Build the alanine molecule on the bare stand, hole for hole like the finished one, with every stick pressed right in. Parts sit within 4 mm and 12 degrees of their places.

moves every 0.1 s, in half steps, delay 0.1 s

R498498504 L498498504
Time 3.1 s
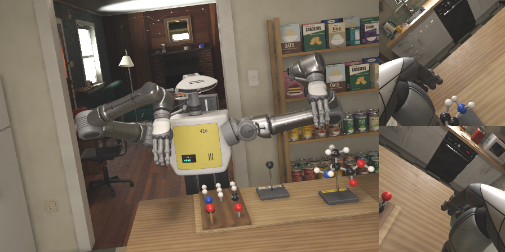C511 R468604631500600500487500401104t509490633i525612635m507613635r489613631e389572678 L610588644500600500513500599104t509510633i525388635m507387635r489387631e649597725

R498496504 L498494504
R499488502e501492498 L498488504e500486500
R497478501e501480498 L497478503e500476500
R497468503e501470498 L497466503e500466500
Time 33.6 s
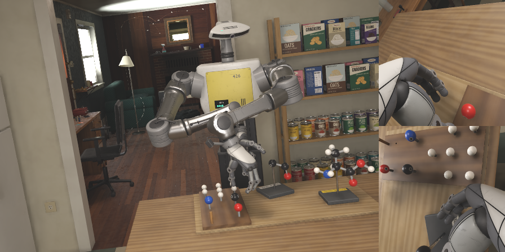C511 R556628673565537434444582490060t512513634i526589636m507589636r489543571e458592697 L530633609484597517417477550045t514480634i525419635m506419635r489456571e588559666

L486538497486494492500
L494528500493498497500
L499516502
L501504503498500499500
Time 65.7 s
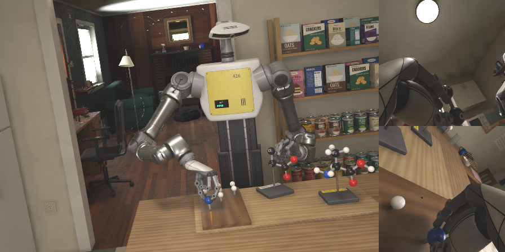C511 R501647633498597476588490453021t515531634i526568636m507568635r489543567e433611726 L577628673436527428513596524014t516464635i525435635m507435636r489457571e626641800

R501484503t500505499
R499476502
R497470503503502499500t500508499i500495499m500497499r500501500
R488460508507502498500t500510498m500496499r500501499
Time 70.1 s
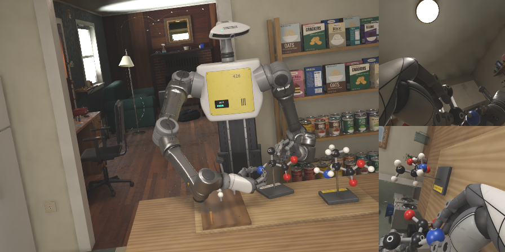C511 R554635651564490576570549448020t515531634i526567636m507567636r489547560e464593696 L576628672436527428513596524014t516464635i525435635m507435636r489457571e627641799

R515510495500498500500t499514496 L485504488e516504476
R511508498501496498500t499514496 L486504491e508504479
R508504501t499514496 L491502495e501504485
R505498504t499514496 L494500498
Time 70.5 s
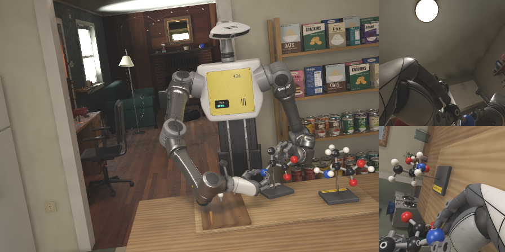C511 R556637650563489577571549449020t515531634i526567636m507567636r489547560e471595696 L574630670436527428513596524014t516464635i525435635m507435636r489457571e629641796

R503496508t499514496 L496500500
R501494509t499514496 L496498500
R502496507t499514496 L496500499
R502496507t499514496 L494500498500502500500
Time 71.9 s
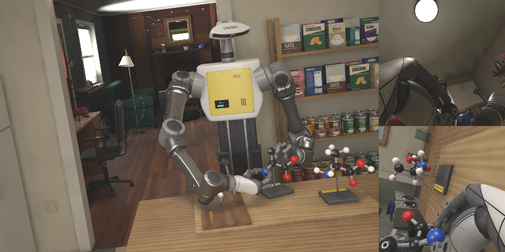C511 R558636651563489577571549449020t515531634i526567636m507567635r489547560e470595696 L572630668436526428513596524015t516465634i525435635m506433636r489457571e629642794

R510496512t501532488 Lt501493498r500500497
R511494515t501531488 L493504497t500493498r500500497
R511492517t501531488r500500499 L491504495t500494499r500500497
R512492520t501531488 L490504494t500494499r500499498
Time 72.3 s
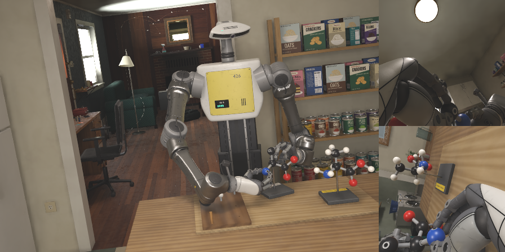C511 R558636652562487578572549451018t516532634i526566635m506567635r489547561e472596696 L572630668436526428512596524014t516464634i526435635m506433635r489456569e628642794

R514490520t503531488i497484494 L488504491
R516490521t503531488 L488506491t500493498
R516492521t503531487 L488506491t500493498
Rt503531487m500484493 Lt500493498
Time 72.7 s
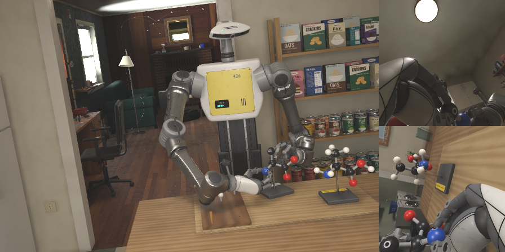C511 R558636652562488577572549450019t516532634i525566635m506567635r489547560e470595696 L572630668436526428512596524014t516464634i526436635m506433634r489456567e628642793

R508494512t503531488 L493502495
R505496508t503531488 L497500501t500494499
R502496505t503531488m499484493 L502498507
R500496504t503531488 L505496510t500494499
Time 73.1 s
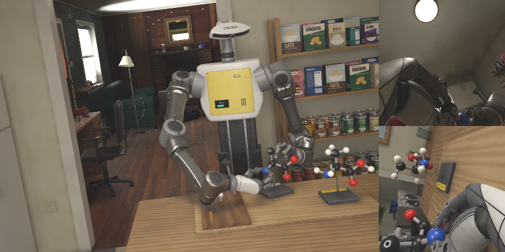C511 R559636653562487578572549451019t516532634i526567635m507567635r489547560e471596696 L572630668436526428513596524014t516464634i526435635m506432635r489456567e628642793

R499496504t503531488 L505496508
Rt503531488 Lt500497499
Rt503531488 Lt500497499i499501500m500502500
Rt503531488 Lt499505502i500497501m501498502r500501505
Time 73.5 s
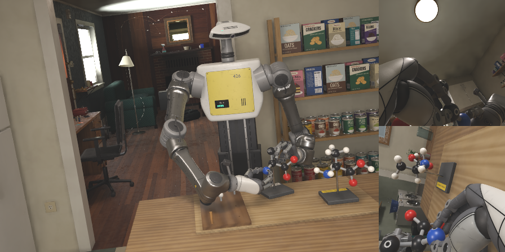C511 R559636653561487578572548451018t516533634i525567635m506567635r489547560e471596696 L573630669436527428513596524005t517458633i525438634m506437634r489456567e629642795

Rt503531488 Lt499506502
Rt503531488 L499498504
Rt503531488
Rt503531488 L497496503
Rt503531488
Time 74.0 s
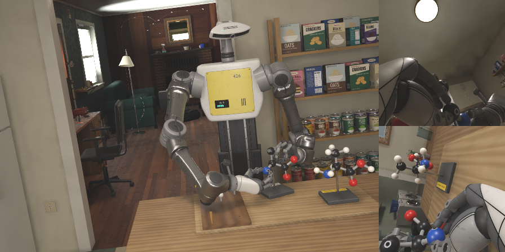C511 R559636653561487578572548451018t516533634i525567635m506567635r489547560e471596696 L573630669436527428513596524013t516464634i525435635m507435636r489457571e629642795

Rt503531488 L499498504
Rt503531488
Rt503531488
R499498504t501516495i499491497m500492496 L502494505
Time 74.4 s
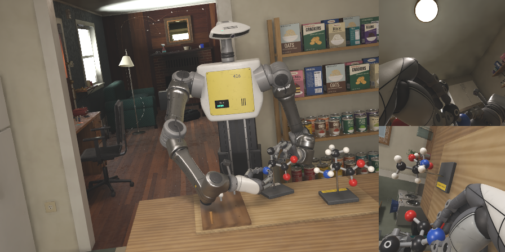C511 R559636653561487578572548451018t516533634i525567635m506567635r489547560e471596696 L573630669436527428513596524013t516464635i525435635m507435636r489457571e629642795

Rt500499500i500499500m500499500 L510488512502500501500
Ri500501500m500501500 L519478512507500498500
L525464501514502497500
Rt500500499i499501500m500501500 L525456490519504496500
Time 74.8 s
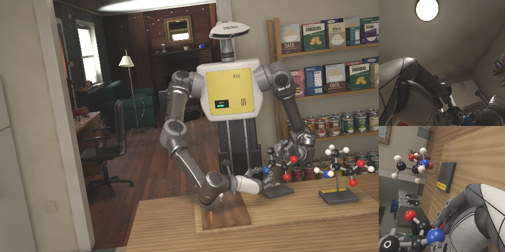C511 R559636653561487578573548451021t515530634i526568636m506568636r489547560e471596696 L575627671436529429513596527013t516464635i525435635m507435636r489457571e633640796

Rt500499500m500501500 L519452484518504498500
Rt499496500i500505500m500506500r500500501 L516454480518504498500
Rt499492500i500510499m500511499r500498505 L514456480519504496500e665354366
R491494496t499492500m500508499r500497507 L514456473526504495500e634330352
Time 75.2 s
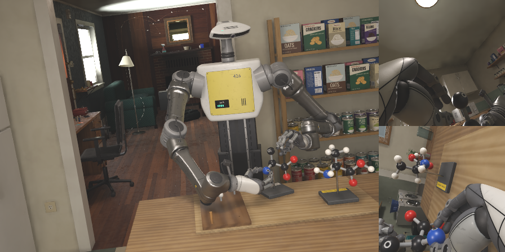C511 R559636653561487578573548451025t515529634i525570636m506570636r489547560e472596696 L580619668434539436516591539013t516464635i525435635m507435636r489457571e670621779

R483490487t499497500i500504500m500503500r500497507 L511454466533504493500
R477482481496498500500r500499506 L507460464537506493500
R473476481491496501500t500502501r500500504 L499474468537506493500
R471480491482492502500r500500503 L493488474537506493500
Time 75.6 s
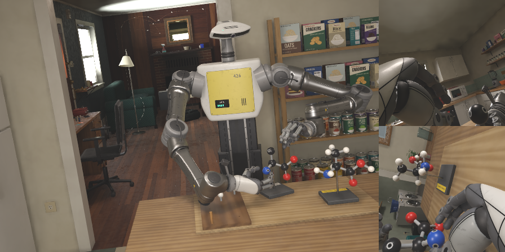C511 R557635650561488578573548451039t514523634i525578635m506577635r489543568e473595695 L582611661434554448520579557013t516464635i525435635m507435636r489457571e692585749

R471490504473488503500t500501500 L486496480537508493500e492382403
R475496510471488504500 L485504484533508493500e486386409
R479500511475488503500 L483508487528506494500e475400415
R481502510478490502500e505494498 L485510490524504494500e469414424
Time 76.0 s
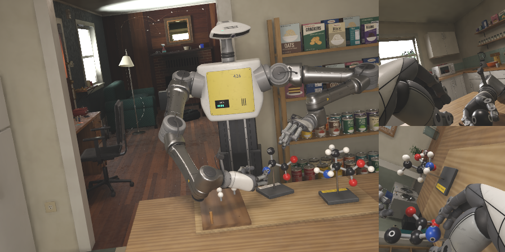C511 R551633649555502583575541449037t514524634i525577636m506577635r489543571e470590693 L580611657434568468527561575013t516464635i525435635m507435636r489457571e692560729

R483502511478490502500e493486495 L485512490524504494500e463420428
R482502513475490503500e486484492 L482516491526506495500e456426430
R480502512475488503500e486482492 L479518492526506495500e453430426
R480500512473488503500e487480495 L478518491528506494500e442428427
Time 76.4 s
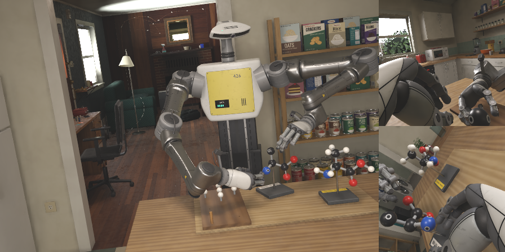C511 R547635651549518586578534448037t514524634i525577636m506577635r489543571e467587692 L577615654435574483530546583013t516464635i525435635m507435636r489457571e685544715

R479502516470486506500 L478522491533506491500e429424422
R476500517466484504500 L479522492538506491500e425424426
R476500517464484504500 L484518492538506491500e427432438
R480496518464484505500 L490516494538506491500e430442448
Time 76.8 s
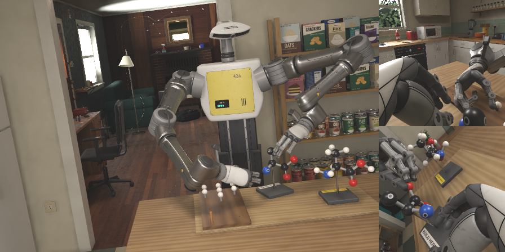C511 R543636653539537584583526450037t514524634i525577636m506577635r489543571e461581692 L573620653438578504535524590013t516464635i525435635m507435636r489457571e672529700

R482494519464484505500 L491512496537508493500e434452453
R482492519464484504500 L494512500537508493500
R484492520464484504500 L496510500538506491500
R484494520464484505500 L497508501538506491500
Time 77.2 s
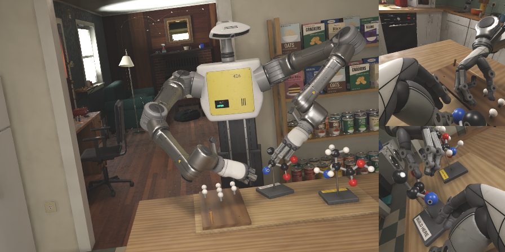C511 R539637656528560575588516455037t514524634i525577636m506577635r489543571e453573692 L571623653442576528541497591013t516464635i525435635m507435636r489457571e660519691

R483494517466484506500 L499506502537508493500e481508482
R483494517466484504500 L503504503539508493500
R485496518464484504500 L507504505539506493500e504540489
R485496518464484504500 L504502506536506495500e508546490
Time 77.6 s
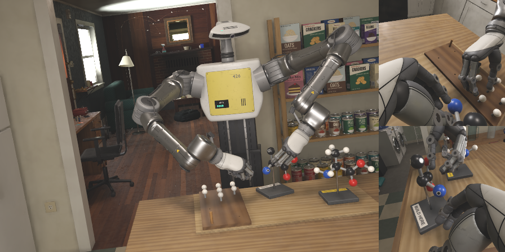C511 R535637658518578560592508462037t514524634i525577636m506577635r489543571e446566693 L572625654448568552545469584013t516464635i525435635m507435636r489457571e656520687

R483498517464484504500 L506504507533506493500e506546490
R483500517466484504500 L504502506527504495500e501542487
R483502517466484506500 L502500505520504497500
R485506518466484504500 L500500504513502499500
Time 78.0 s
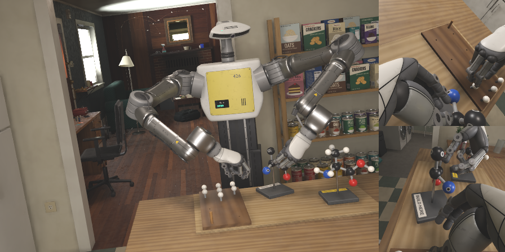C511 R531637661509592539596502472037t514524634i525577636m506577635r489543571e440560695 L574625655453555569546448572013t516464635i525435635m507435636r489457571e657528686

R485512518469486503500
R485518516475488503500 Le501512498
R491524512482492502500
R497524507491496501500
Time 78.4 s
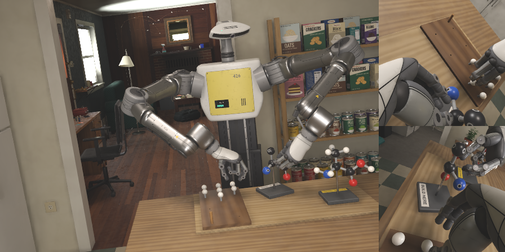C511 R528641663503598518598500481037t514524634i525577636m506577635r489543571e435556697 L574625655454551573546444568013t516464635i525435635m507435636r489457571e657530685

L499498502
hold
R499498504
hold
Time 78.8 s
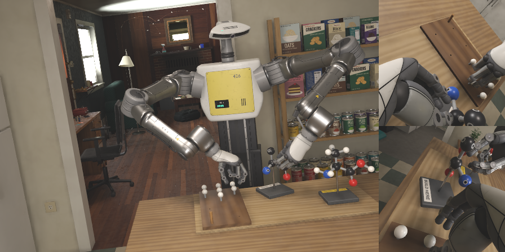C511 R528644663503599514599500483037t514524634i525577636m506577635r489543571e435557698 L574625655454551573546444568013t516464635i525435635m507435636r489457571e657530685

hold
hold
R497500503
hold
hold
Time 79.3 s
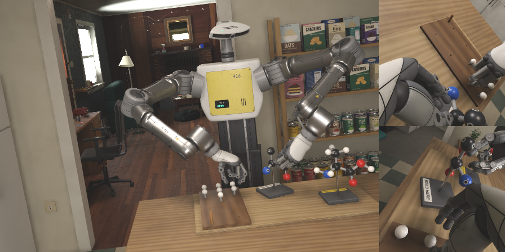C511 R528644663503599514599500483037t514524634i525577636m506577635r489543571e435557698 L574625655454551573546444569013t516464635i525435635m507435636r489457571e657530685

hold
R499512504t500502500i500497500m500497500
R500526504t501504500i500495500m500495500
R502530505i500495500
R502524505t501504500i500495500m500495500
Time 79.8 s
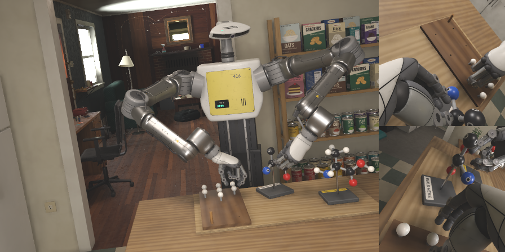C511 R528647664503599514599500483033t515526634i525575636m506575635r489543571e435560698 L574625655454551573546444569013t516464635i525435635m507435636r489457571e657530685

Rt500503500i500495500m500495500
R499502504t500503500i500495500m500495500
Rt501503500i500494500m500495500
Rt501504500i500494500m500495500
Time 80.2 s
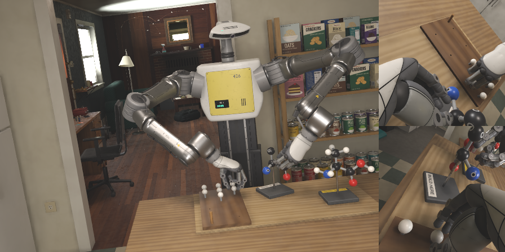C511 R528650664503599514599500483023t515530634i525569636m506568635r489543571e436562698 L574625655454551573546444569013t516464635i525435635m507435636r489457571e657530685

Ri500494500m500495500
Rt501504501i500494500m500495500
Rt500501500i500498500m500499500
Rt501507498i499497498m500498498r500500499
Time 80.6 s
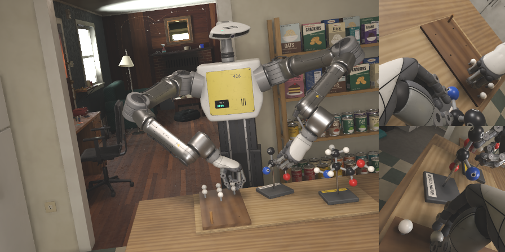C511 R528650664503599514599500483015t515532635i526563636m506563636r489543571e436562698 L574625655454551573546444569013t516464635i525435635m507435636r489457571e657530685

Rt501513495i499495497m500496497r500500497
Rt501515495i499493497m500494497
Rt501514496r500500497
Rt501513497i498492498m500494498r500500497
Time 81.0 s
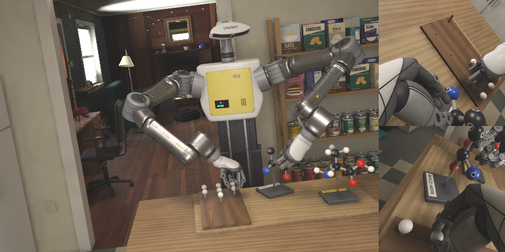C511 R528650664503599514599500483013t516534634i526563635m507563635r489543569e436562698 L574625655454551573546444569013t516464635i525435635m507435636r489457571e657530685

R499490502t501513497r500500497
R499480502t501513496r500500497
R499474504t501513496r500501497
R500470504498496499500t501513496r500501497
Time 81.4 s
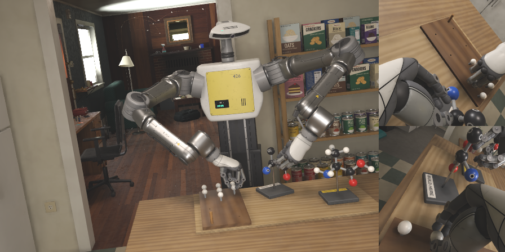C511 R528649664503599514599500483013t516534634i526563636m507563635r489543565e436561698 L574625655454551573546444569013t516464635i525435635m507435636r489457571e657530685

R507460509493488497500t501513496r500501497
R513452516488482493500t501513496
R519456522485474490500t501513496r500501498
R521462523483470489500t501513496
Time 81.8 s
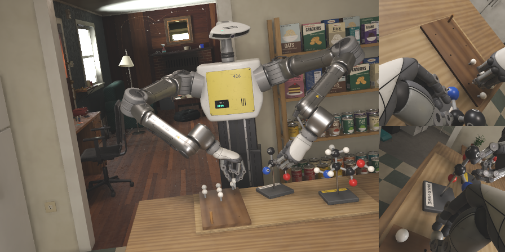C511 R530641665504599509600497491013t516534634i526563636m507563635r489544562e434556698 L574625655454551573546444568013t516464635i525435635m507435636r489457571e657530685

R522470526481470488500t501513496r500502499
R522472526480472486500t501513496
R523474524479472483500t501513496
R522476526476474484500t501513496
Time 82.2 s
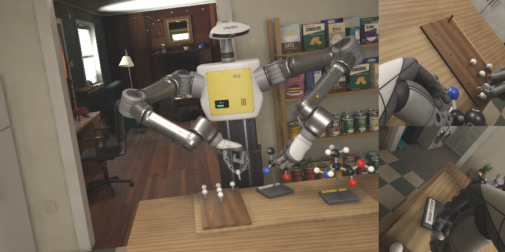C511 R535634669512599497598489513013t516534634i526563636m507563635r489546560e432558700 L574625655454551573546444569013t516464635i525435635m507435636r489457571e657530685

R522476526474476484500t501513496
R520478525474476484500t501513496
R521478523475478482500t501513496
R521478523473480481500t501513496
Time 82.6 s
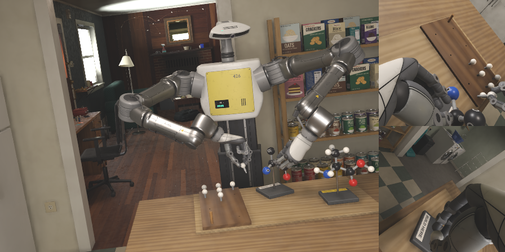C511 R540629673525595482592482534013t516534634i526563636m507563635r489547560e429563702 L574625655454551573546444569013t516464635i525435635m507435636r489457571e657530685

R521478523470484482500t501513496
R521480523470484482500t501513496
R522482521469486482500t501513496
R522482521468488483500t501513496
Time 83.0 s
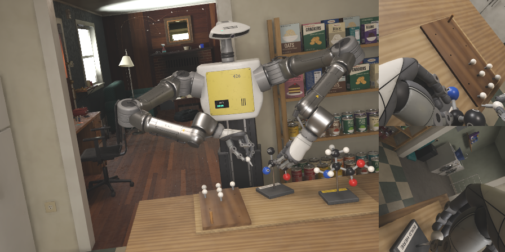C511 R546624677540585467584479550013t516534634i526563636m507563635r489547560e427569706 L574625655454551573546444569013t516464635i525435635m507435636r489457571e657530685

R523482519468490483500t501513496
R523482517466492483500t501513496
R522486515463494484500t501513496
R521488512465498486500t501513496
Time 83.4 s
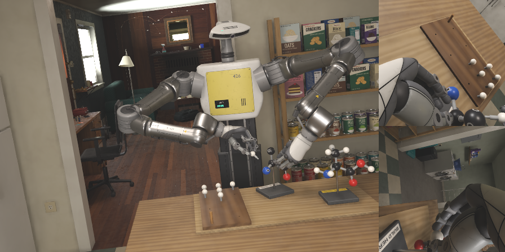C511 R551620680553570452578483561013t516534634i526563636m507563635r489547560e425576709 L574625655454551573546444569013t516464635i525435635m507435636r489457571e657531685

R519496512465500486500t501513496
R517504511464500488500t501513496
R514512509463502490500t501513496
R515514510463504490500t501513496e519456467
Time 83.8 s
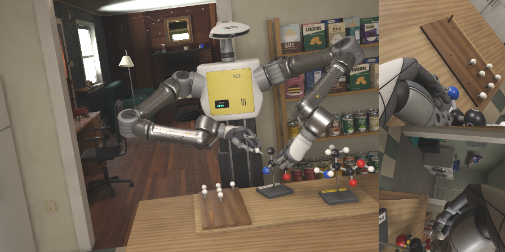C511 R556619681559549436576492565013t516534634i526563636m507563635r489547560e425581711 L574625655454551573546444569013t516464635i525435635m507435636r489457571e657531685

R515516512464508493500t501513496e541412437
R513518511465510495500t501513496e549440446
R509528505464514499500t501513496e542494469
R508526507464514499500t501513496e536528484
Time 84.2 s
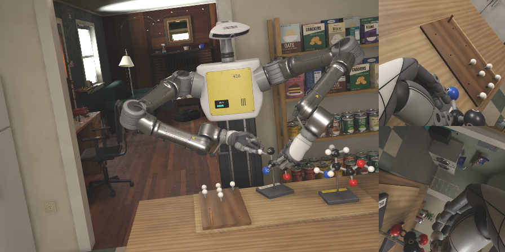C511 R559622682558527423579505561013t516534634i526563636m507563635r489547560e432570702 L574625655454551573546444568013t516464635i525435635m507435636r489457571e657531685

R505528508464516504500t501513496
R505528508464518504500t501513496
R508530507466520506500t501513496
R510530506469520509500t501513496
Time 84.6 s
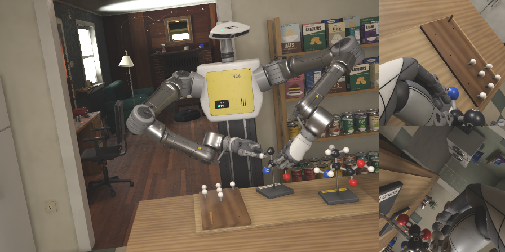C511 R560627682549506413585520549013t516534634i526563636m507563635r489547560e440578699 L574625655454551573546444569013t516464635i525435635m507435636r489457571e657531685

R510532506470520512500t501513496e544556502
R508532507472522513500t501513496e545558506
R506530507473522513500t501513496e541556509
R506528507478520513500t501513496
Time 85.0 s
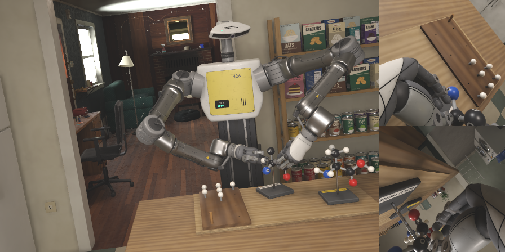C511 R561633682536489407588536530013t516534634i526563636m507563635r489547560e448590700 L574625655454551573546444569013t516464635i525435635m507435636r489457571e657530685

R505520504483514511500t501513496
R502514505488510508500t501513496
R501506503494506504500t501513496
Rt501513496
